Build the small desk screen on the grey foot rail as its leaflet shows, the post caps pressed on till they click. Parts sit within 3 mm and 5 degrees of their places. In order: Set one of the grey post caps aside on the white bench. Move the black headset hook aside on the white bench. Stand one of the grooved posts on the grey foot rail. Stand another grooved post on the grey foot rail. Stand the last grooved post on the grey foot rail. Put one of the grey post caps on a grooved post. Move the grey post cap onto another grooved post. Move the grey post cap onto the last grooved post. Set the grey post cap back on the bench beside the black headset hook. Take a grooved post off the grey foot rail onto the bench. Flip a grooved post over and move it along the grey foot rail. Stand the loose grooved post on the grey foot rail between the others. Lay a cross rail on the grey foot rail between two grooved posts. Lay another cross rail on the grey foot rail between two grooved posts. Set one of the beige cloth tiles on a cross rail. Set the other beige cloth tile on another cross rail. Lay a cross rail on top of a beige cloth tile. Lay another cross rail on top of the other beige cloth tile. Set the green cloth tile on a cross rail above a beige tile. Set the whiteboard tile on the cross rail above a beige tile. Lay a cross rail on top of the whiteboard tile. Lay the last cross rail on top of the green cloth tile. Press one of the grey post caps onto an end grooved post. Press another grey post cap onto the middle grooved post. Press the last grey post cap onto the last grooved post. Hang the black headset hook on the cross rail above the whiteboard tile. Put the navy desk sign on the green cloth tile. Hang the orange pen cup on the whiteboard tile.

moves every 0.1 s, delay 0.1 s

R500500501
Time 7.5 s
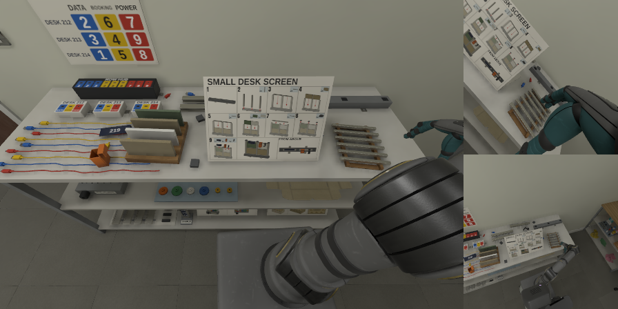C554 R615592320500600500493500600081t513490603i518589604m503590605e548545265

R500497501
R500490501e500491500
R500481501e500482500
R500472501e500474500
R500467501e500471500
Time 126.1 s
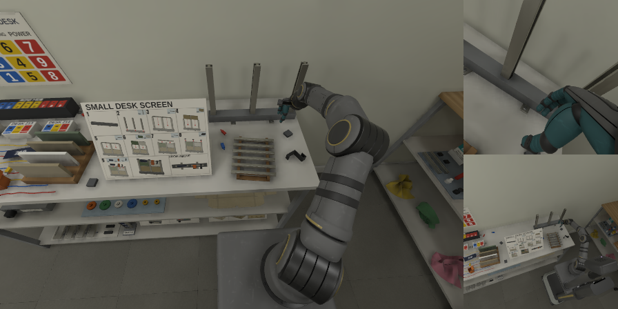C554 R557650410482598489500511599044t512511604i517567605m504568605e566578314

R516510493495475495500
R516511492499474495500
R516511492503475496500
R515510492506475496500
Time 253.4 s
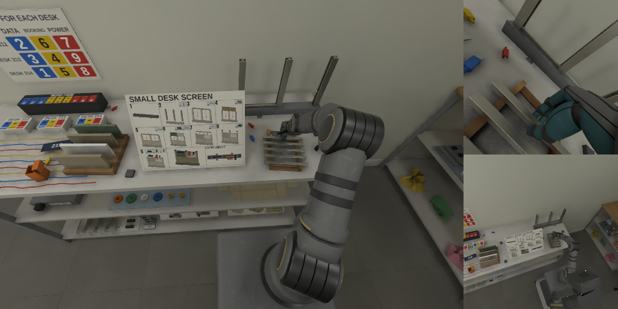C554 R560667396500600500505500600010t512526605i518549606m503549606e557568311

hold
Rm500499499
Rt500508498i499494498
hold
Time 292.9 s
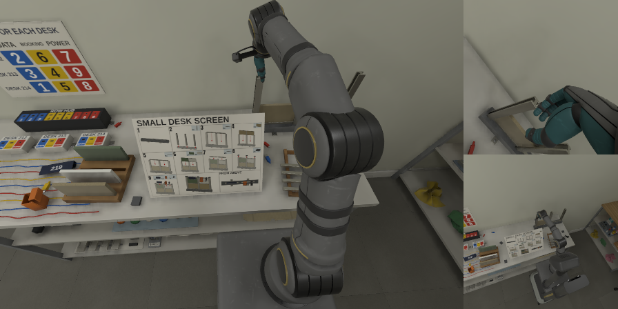C554 R526590393521598500495501600022t512522604i518556606m504557605e534551290

B479560499
B477564499
B476567499
B476569499
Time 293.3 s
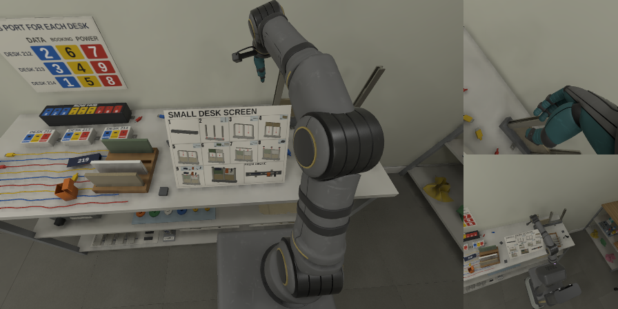C554 R526590393521598500495501600022t512522604i518556606m504557605e534551290

B475571499
B475572499
B475572499
B475572499
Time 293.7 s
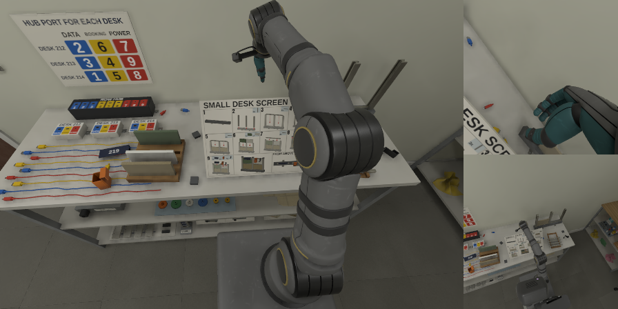C554 R526590393521598500495501600022t512522604i518556606m504557605e534551290

B475571499
B475570499
R501500500 B476568499
B477565499
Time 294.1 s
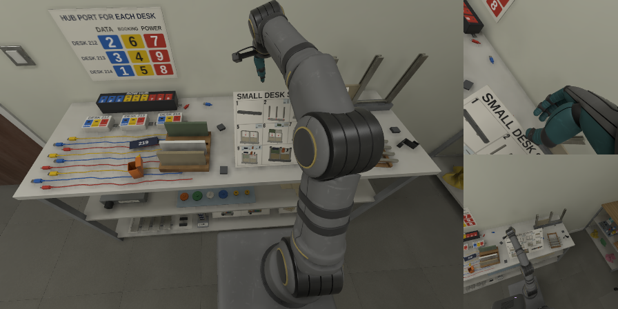C554 R526590393521598500495501600022t512522604i518556606m504557605e538551291

B479562499
B480558499
B481553499
B483548500
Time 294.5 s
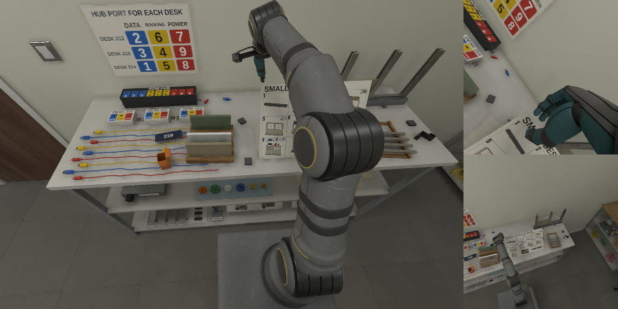C554 R527590393521598500495501600022t512522604i518556606m504557605e535551290

B485543500
B487537499
B489531499
B491525500
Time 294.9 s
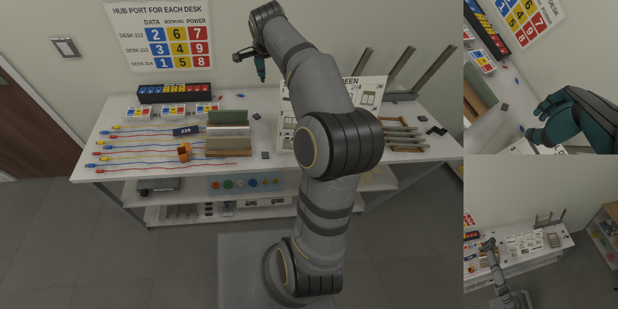C554 R527590393521598500495501600022t512522604i518556606m504557605e537551291

B493518500
B496511500
B499505500
hold
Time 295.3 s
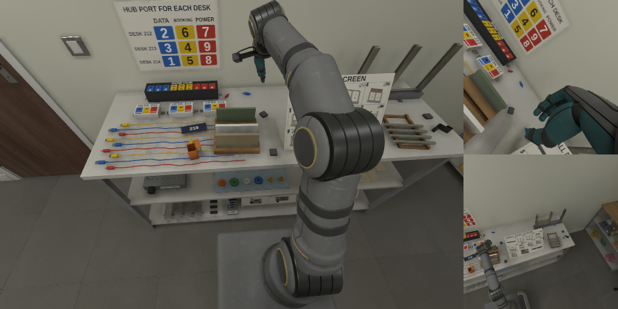C554 R527590393521598500495501600022t512522604i518556606m504557605e538551292

hold
hold
hold
R487499493
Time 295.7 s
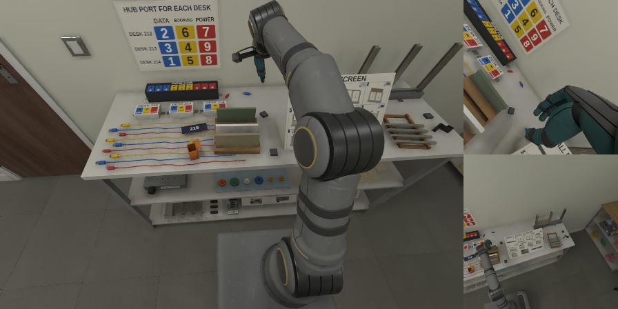C554 R526590393521598500495501600022t512522604i518556606m504557605e537551291

R474502485500500499500
R462516480501500498500
R458534480501501498500
R461551483501501498500
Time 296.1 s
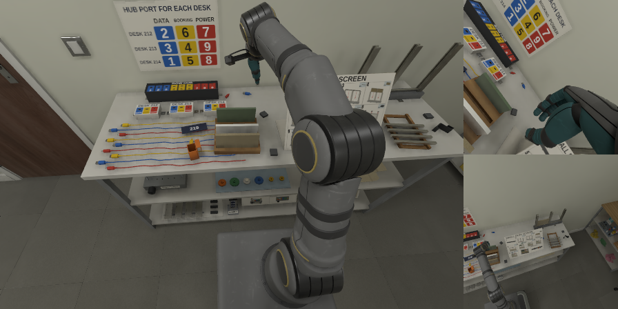C554 R519592389522598500495501600022t512522604i518556606m504557605e535550288

R466562486500501498500
R473569488500501498500
R477572489
R481573490501501499500
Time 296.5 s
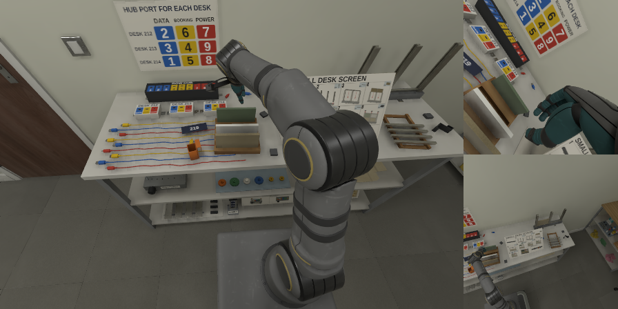C554 R509611385525597500497501600022t512522604i518556606m504557605e532550289

R484572491
R487565492
R491555493500500500500
R494536495
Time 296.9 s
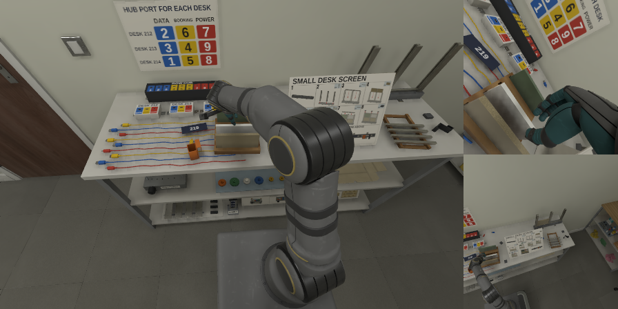C554 R503632382525597501497500600022t512522604i518556606m504557605e527553293

hold
R499507499500500500500
hold
hold
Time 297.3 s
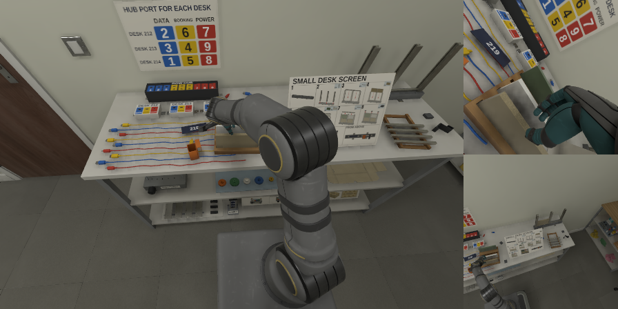C554 R502639381525597501497500600022t512522604i518556606m504557605e526554294

hold
R504511501
R507521501
R509530501
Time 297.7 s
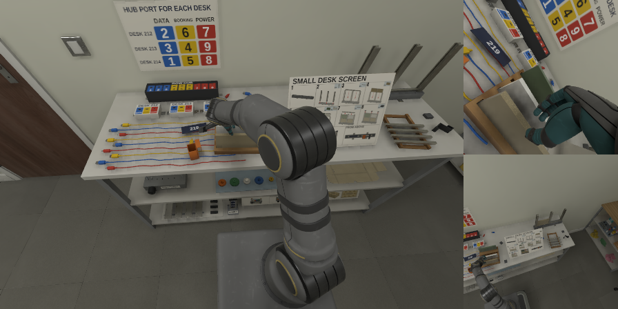C554 R503642381526597501497500600022t512522604i518556606m504557605e525555295

R510533501
R510534501
R510533500
R509530500
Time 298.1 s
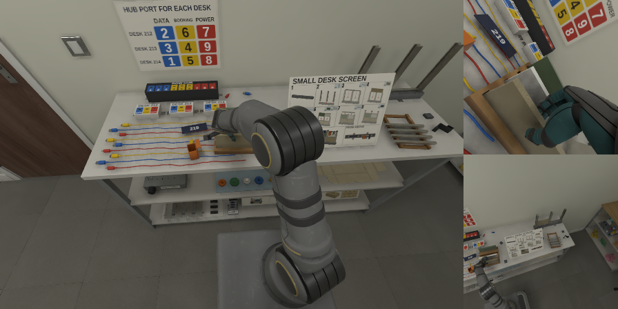C554 R506652382526597501497500600022t512522604i518556606m504557605e523558298

R507526500
R506521500
R505517500
R504511500
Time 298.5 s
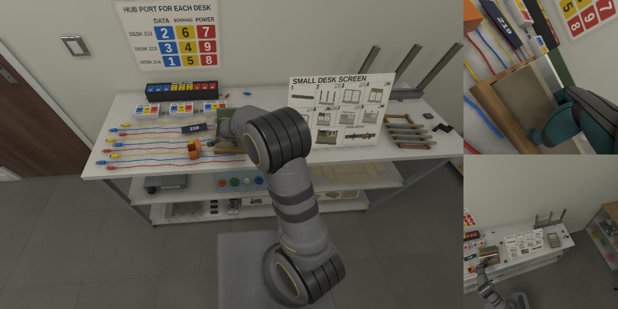C554 R508659381526597501497500600022t512522604i518556606m504557605e520561301

hold
hold
Rt500503500i500496500m500497500
Rt500505500i500494500m500495500
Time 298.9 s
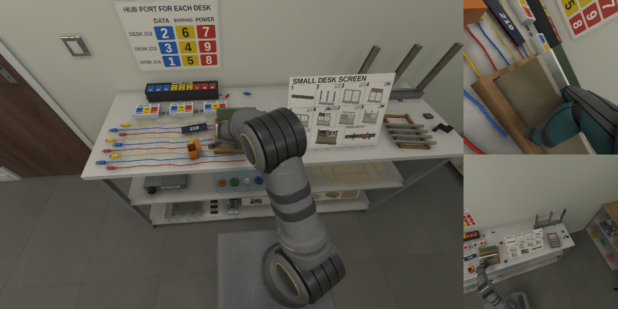C554 R508661381526597501497500600021t513522604i518556606m504556605e520561301

Rt500505500i500494500m500495500
Rt500505500i500493500m500495500
Rt500505500i500493500m500495500
Rt500504500i500498499m500495500
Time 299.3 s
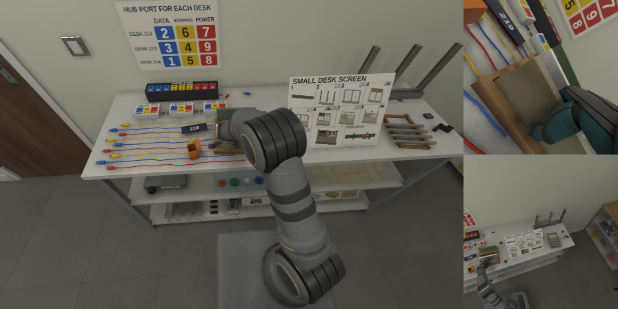C554 R508661381526597501497500600010t513527605i518550607m504551606e520561301

R501500500t500500499
Rt500505499i499493498m500499499
Rt501509497i499491497m500498498
hold
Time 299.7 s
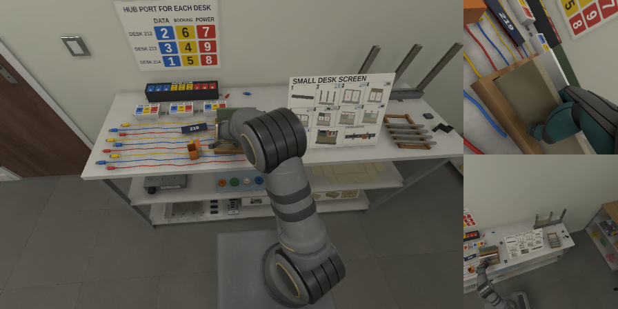C554 R508661381526597501497500600009t513528605i518549606m504549605e520561301

hold
hold
R501486500i500492498
R501472500
R501459500
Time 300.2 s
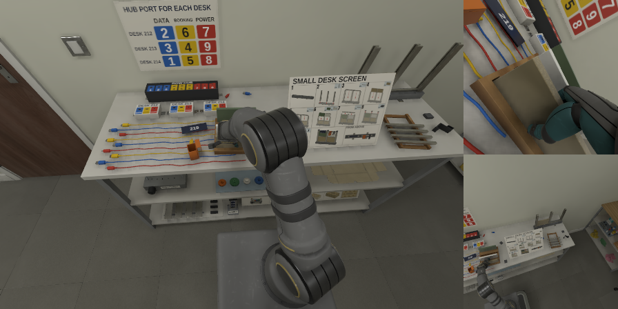C554 R508659381526597501497500600008t513528604i518549606m504549605e520561301

R501454500
R501452500
R501451501
R503449501
